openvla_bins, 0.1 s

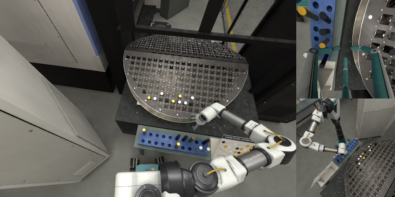R 380 206 1171, 2 36 93, 48 -82 31, 42, tips 0 -28 199, 24 14 200, -24 13 199. Base. Camera 1365, -1 -48 -88

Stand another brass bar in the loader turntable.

128 146 129 121 127 126 63 128 128 128 128 128 128 128 128 128 128 128 128
